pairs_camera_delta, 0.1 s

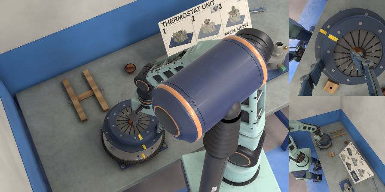R 11 102 1278, -1 55 83, -95 -28 17, 75. Base. Camera 1254, -6 -57 -82

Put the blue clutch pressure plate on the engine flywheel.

position x=+2 y=+7 z=+9 rotation rx=+0.5 ry=-1.4 rz=+1.0 grip=-10
